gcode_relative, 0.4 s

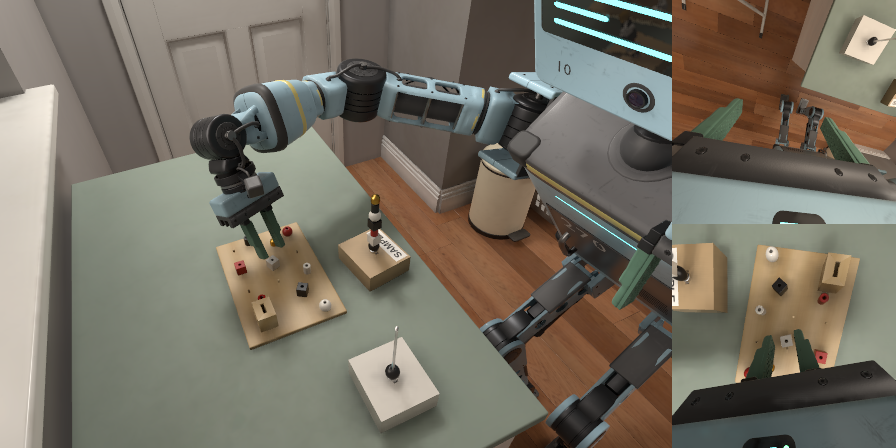R 628 -304 62, -13 40 -91, 95 31 -1, 28. L 420 206 278, 0 0 -100, 0 -100 0, 110. Base. Camera 778 251 617, -34 -66 -67, -88 48 -3

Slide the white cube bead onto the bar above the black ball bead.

T1 G91 G1 X0.0 Y-0.2 Z-15.5 A0.3 B0.0 C0.7 S28.4
